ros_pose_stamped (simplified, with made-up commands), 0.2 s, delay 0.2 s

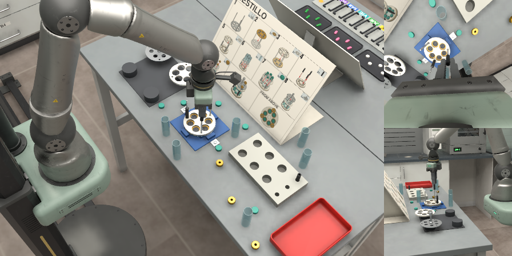R 428 -140 989, 0 0 -100, -58 -82 0, 10. Base. Camera -67 -767 2004, 35 47 -81, 81 -59 0
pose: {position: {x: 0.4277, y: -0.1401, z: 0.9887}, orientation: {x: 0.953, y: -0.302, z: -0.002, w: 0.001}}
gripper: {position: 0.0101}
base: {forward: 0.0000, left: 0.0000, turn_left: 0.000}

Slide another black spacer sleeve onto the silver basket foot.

pose: {position: {x: 0.4277, y: -0.1401, z: 0.9360}, orientation: {x: 0.953, y: -0.302, z: 0.002, w: 0.002}}
gripper: {position: 0.0072}
base: {forward: 0.0000, left: 0.0001, turn_left: 0.000}
